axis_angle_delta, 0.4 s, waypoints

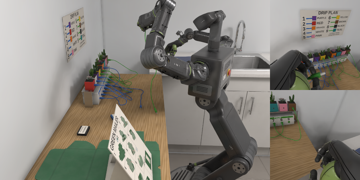R 433 -298 196, 11 41 -90, 96 -27 0, 9, tips 17 30 106, 18 64 108, 7 44 74, -10 40 66, -21 39 60. L 343 194 491, 29 -57 -77, -89 -45 0, 2, tips 18 -34 106, 18 -57 108, 6 -45 62, -10 -43 56, -22 -42 50. Base. Camera -369 1417 764, 49 -77 -41, -84 -54 -1

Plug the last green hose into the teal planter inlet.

right position: 0.1 0.0 -0.1; gripper: 1.0; thumb: 0.0 0.0 0.0; index: 0.0 0.0 0.0; middle: 0.0 0.0 0.0; ring: 0.0 0.0 0.0; little: 0.0 0.0 0.0
left position: 4.6 -1.7 -4.7; rotation: 0.89 0.45 0.02 9.4; gripper: 0.0; thumb: 0.0 -0.5 -0.2; index: 0.1 0.6 -0.3; middle: 0.0 0.0 0.0; ring: 0.0 0.1 0.0; little: 0.0 0.0 0.0
base: 0.0 0.0 0.0
